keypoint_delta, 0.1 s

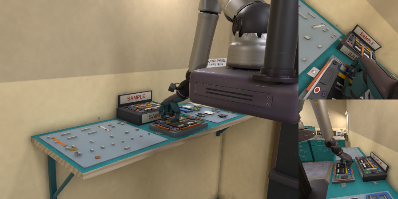R 94 334 1106, 0 100 0, -68 0 73, 15, tips 17 26 107, 17 67 108, 7 44 71, -10 42 62, -22 40 56. Base. Camera 355, 1 21 98, 100 -3 0

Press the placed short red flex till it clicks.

R500499500503499496497499503t500500500i500500500m500500502r500500501l500499501 B500500500
